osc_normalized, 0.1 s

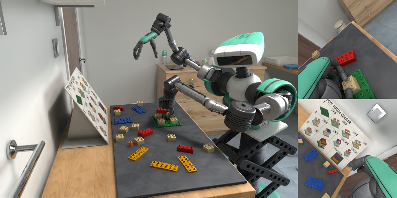R 540 -278 315, 0 -1 -100, 100 0 0, 96, tips 15 -12 123, 21 106 124, 4 106 125, -13 107 122, -28 104 102. L 487 -82 39, 1 2 -100, 20 98 2, 8, tips 17 -31 107, 18 -62 108, 7 -45 63, -10 -43 56, -22 -42 51. Base. Camera 979 949 513, -33 -89 -32, -94 35 -1

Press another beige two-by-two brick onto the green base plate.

[0.000, 0.000, 0.000, 0.000, 0.000, 0.000, -1.00, 0.000, 0.000, 0.000, 0.000, 0.000, 0.000, 0.000, 0.000, 0.000, 0.000, 0.000, 0.000, 0.000, 0.000, 0.000, 0.000, 0.000, 0.000, 0.000, 0.000, 0.000, 1.00, 0.000, 0.000, 0.000, 0.000, 0.000, 0.000, 0.000, 0.000, 0.000, 0.000, 0.000, 0.000, 0.000, 0.000, 0.000, 0.000, 0.000, 0.000]
